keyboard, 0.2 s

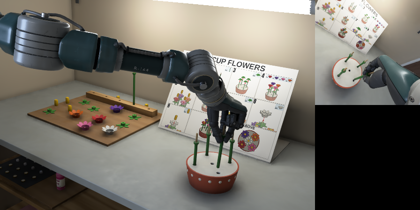R 172 386 843, 7 100 1, 71 -6 70, 0, tips 16 41 123, 23 53 125, 6 54 124, -10 43 56, -22 42 51. Base. Camera 543, 1 34 94, 100 -3 0

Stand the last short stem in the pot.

> f4 k1 l1
